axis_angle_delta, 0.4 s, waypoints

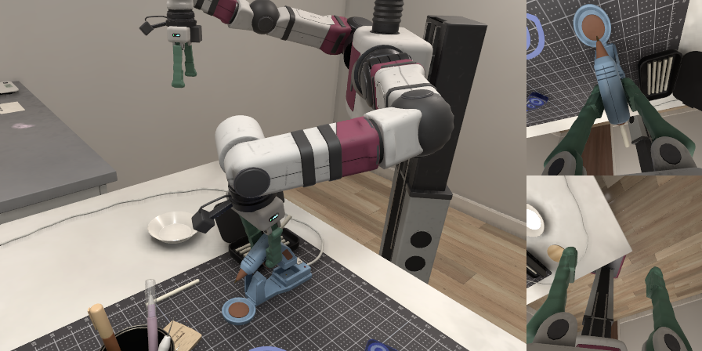R 525 49 264, 0 0 -100, 0 -100 0, 100. L 276 494 93, -17 -20 -97, 71 -71 2, 22. Camera 235 1036 507, 8 -89 -45, -99 -10 3

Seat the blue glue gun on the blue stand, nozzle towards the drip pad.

right position: 0.0 0.0 0.0
left position: -0.1 0.1 -0.3; rotation: 0.19 0.14 -0.97 0.5; gripper: 0.7
